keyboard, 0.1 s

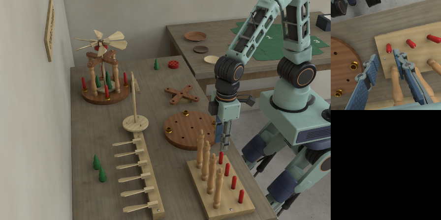R 187 783 924, 0 100 0, 27 0 -96, 36. Base. Camera 900, 0 58 82, 100 1 0

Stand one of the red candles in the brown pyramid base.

> d1 s1
